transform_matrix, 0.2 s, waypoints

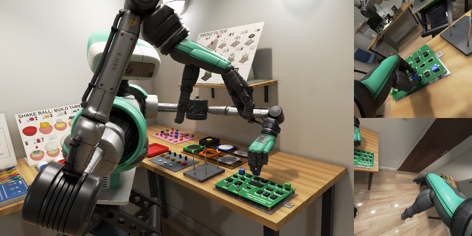R 299 -434 384, 0 -1 -100, 100 0 0, 96, tips 15 -12 123, 21 106 124, 4 106 125, -13 107 122, -28 104 102. L 532 8 58, -5 -4 -100, 81 58 -7, 4, tips 15 -33 124, 16 -60 125, 7 -44 66, -10 -41 60, -21 -40 54. Base. Camera 216 -901 486, 4 98 -21, 99 -6 -9
right matrix: 0.000 1.000 0.001 0.299 1.000 0.000 -0.010 -0.434 -0.010 0.001 -1.000 0.384; gripper: 0.096; thumb: 0.015 -0.012 0.123; index: 0.021 0.106 0.124; middle: 0.004 0.106 0.125; ring: -0.013 0.107 0.122; little: -0.028 0.104 0.102
left matrix: -0.586 0.809 -0.051 0.532 0.810 0.584 -0.041 0.008 -0.003 -0.065 -0.998 0.058; gripper: 0.004; thumb: 0.015 -0.033 0.124; index: 0.016 -0.060 0.125; middle: 0.007 -0.044 0.066; ring: -0.010 -0.041 0.060; little: -0.021 -0.040 0.054
base: 0.000 0.000 0.000

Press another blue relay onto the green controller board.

left matrix: -0.593 0.804 -0.051 0.532 0.805 0.592 -0.041 0.009 -0.003 -0.065 -0.998 0.056; gripper: 0.000; thumb: 0.016 -0.038 0.123; index: 0.016 -0.055 0.124; ring: -0.010 -0.041 0.059
